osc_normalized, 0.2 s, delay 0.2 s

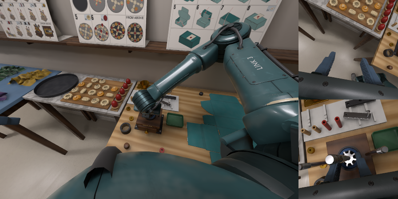R 407 -138 113, 42 -26 -87, -53 -85 0, 36. L 395 325 281, 48 -15 -86, -30 -95 0, 63. Base. Head -20 46. Camera 105 -27 530, 66 -24 -72, -34 -94 0

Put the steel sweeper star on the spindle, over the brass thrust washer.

[0.001, -0.001, -0.006, 0.000, 0.000, 0.000, 0.53, 0.000, 0.000, 0.000, 0.000, 0.000, 0.000, -0.14, 0.000, 0.000, 0.000, 0.000, 0.000]
